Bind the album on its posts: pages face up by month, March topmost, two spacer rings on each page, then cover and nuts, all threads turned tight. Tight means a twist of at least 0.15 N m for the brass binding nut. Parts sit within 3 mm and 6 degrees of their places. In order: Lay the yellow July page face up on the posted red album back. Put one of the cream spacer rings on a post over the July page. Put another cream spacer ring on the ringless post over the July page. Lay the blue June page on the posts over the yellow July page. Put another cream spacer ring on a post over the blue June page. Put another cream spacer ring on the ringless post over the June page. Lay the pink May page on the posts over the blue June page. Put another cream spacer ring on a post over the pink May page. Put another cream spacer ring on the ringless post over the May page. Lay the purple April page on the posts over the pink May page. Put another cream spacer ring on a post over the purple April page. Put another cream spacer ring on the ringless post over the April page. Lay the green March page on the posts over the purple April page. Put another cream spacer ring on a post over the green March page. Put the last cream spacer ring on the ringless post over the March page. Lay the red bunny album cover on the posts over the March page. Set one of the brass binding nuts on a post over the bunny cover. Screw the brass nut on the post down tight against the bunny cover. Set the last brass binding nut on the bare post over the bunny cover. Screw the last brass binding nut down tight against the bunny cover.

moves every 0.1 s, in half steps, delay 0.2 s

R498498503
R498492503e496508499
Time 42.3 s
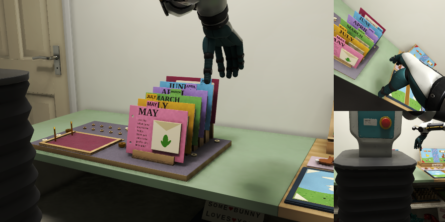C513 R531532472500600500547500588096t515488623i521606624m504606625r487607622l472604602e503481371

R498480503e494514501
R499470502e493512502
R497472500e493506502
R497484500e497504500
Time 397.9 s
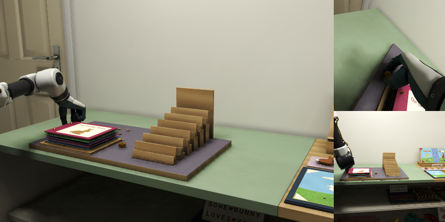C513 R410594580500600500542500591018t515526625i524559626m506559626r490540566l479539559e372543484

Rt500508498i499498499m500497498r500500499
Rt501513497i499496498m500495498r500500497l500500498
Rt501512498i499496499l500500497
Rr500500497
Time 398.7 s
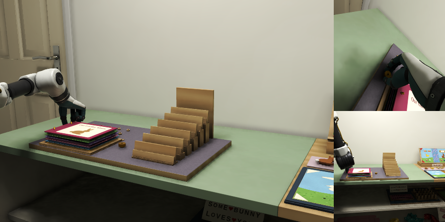C513 R410594581500600500542500591016t515528625i524558625m506559625r490540561l479539555e372543484

Rl500500498
R499490502r500501497l500500498
R499476502l500501498
R498462499501492498500i499494498
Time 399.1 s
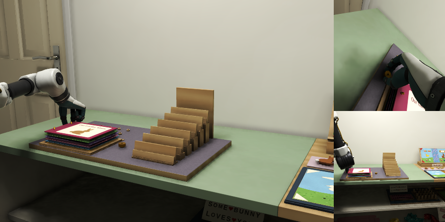C513 R411594581500600500542500591016t515528624i524558625m507559626r490540559l479540553e372543484

R498452496501478498500t501512497r499501499l500501499
R498452496498460499500l500501499
R496460495500444500500m499493497r500501499
R498472493500432500500r500501499
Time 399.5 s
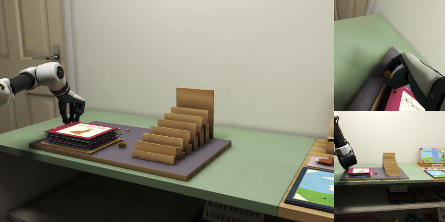C513 R410587580500600500530500595016t515528624i524558625m507559626r490541557l478541551e378540481

R496476492500428500500
R499476492500426500500
R501478488499426502500
R509482484499426502500
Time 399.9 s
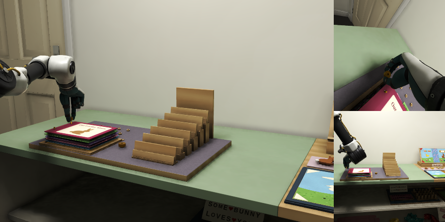C513 R410582579501600500484500599015t515528624i524558625m506558625r490542556l478541551e393532479

R513484483499426502500
R519486479502428501500
R520490477502432501500
R520492477500440500500
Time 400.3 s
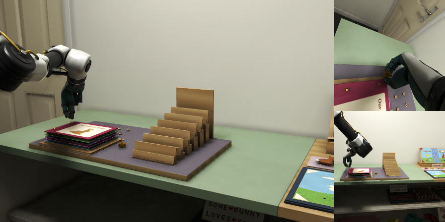C513 R413579575500600500440500580015t515528624i524558625m506558625r490542556l478541551e404524482

R516492482499450502500
R511494489499462502500
R506496492500474500500
R502496494500486500500
